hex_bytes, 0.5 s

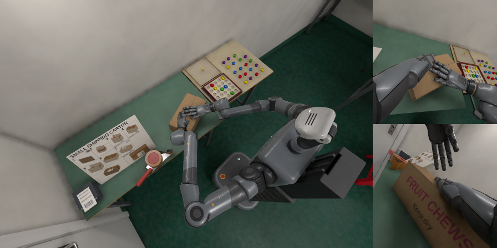R 35 1119 537, -48 88 -6, -87 -48 -6, 28, tips 57 104 74, 33 144 95, 6 153 101, -22 145 96. L 11 974 437, 71 58 40, 66 -36 -66, 28, tips 58 -103 74, 33 -142 96, 6 -153 102, -22 -141 101. Base. Camera 1968, -2 92 40, 100 2 0

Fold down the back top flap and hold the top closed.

800800800800800800BB08177EF7FF7FA7E88128008008008008008008578A46D7800800800B4E8008008008008008008008008007FA7F17EF800800800
